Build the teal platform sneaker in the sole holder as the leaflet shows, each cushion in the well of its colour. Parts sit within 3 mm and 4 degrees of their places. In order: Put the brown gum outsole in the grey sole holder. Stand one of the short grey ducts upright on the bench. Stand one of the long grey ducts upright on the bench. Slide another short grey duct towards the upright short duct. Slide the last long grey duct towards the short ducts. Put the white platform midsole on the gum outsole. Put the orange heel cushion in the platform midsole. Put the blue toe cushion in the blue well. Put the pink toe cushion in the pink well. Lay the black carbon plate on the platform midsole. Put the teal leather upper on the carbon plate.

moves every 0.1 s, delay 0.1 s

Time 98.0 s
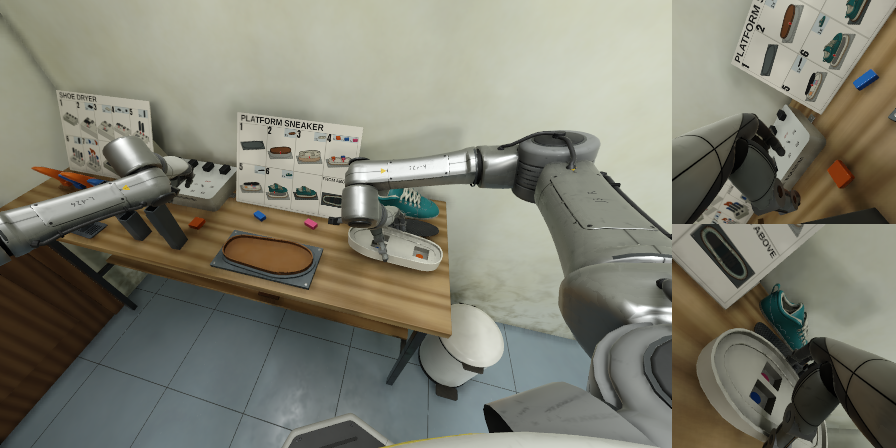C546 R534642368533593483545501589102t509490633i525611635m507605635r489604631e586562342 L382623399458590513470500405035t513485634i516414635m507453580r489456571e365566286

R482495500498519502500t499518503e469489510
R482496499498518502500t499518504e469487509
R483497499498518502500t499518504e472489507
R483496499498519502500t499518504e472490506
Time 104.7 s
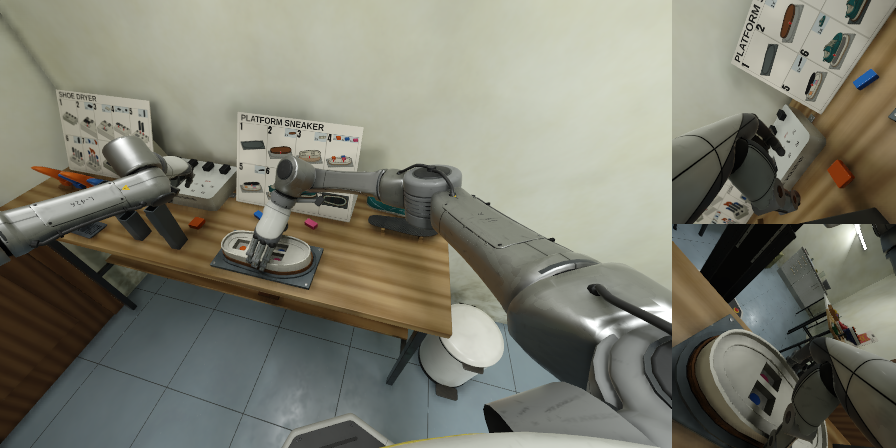C546 R451646363466594510470500404103t509488632i525611635m507604636r489603632e544580343 L382623399459590513470500405035t513485634i516414635m507453580r489456571e365566286

R503501498t495518503
Rt495518503
Rt495518503
Rt495518503
Rt498509502i500497501m500497500r500498500
Rt500499500i501500500m501500500r501500500
Ri500501500m500501500r500501500
Ri500501499m500501500
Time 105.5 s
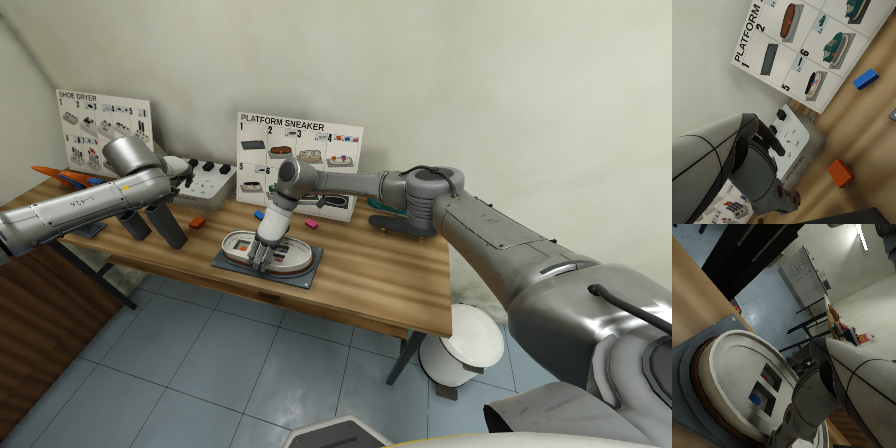C546 R451647362466593510470500404104t508485631i525611635m507605636r490604631e545581343 L382623399459590513470500405035t513485634i516414635m507453580r489456571e365566286

Rt500501500i500502499m500501500r500502500
Rm500502500
R501499499t500497498i500506497m500505500r500505500
Rt500496498i500506497m500510498r500510499
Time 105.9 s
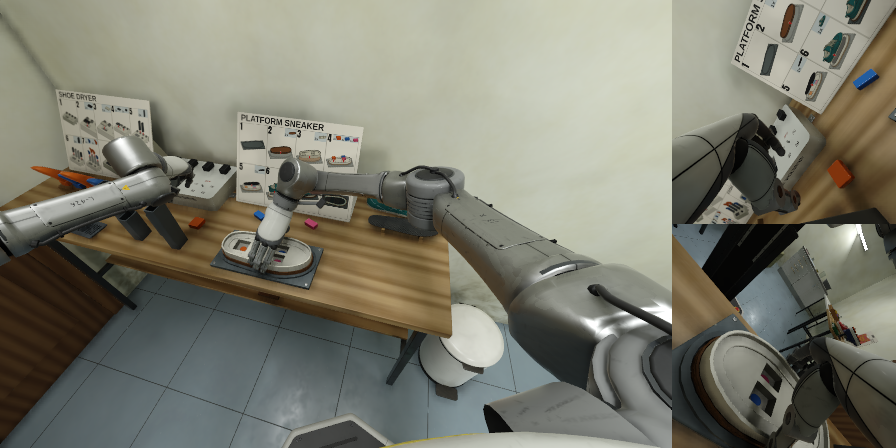C546 R451647362466593510471500404104t508486631i525613634m507607636r490606632e545581343 L382623399459590513470500405035t513485634i516414635m507453580r489456571e365566286

Rt500499499m500509498r499510498
Ri500501499r499507498
R501495499t500502501i500499501
R501488499i500498501
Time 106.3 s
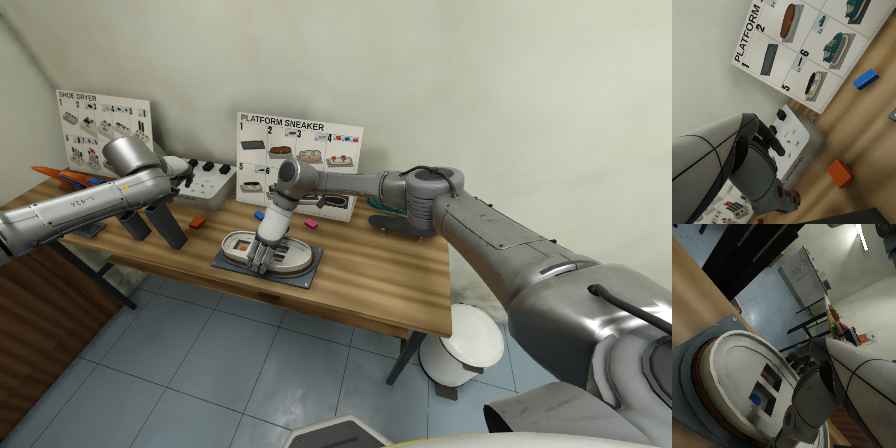C546 R451647362466593510471500404104t508484630i525618632m507616634r489617630e545581343 L382623399459590513470500405035t513485634i516414635m507453580r489456571e365566286

R501480499t500501501
R501474499t500501500
R501473499
R501477499
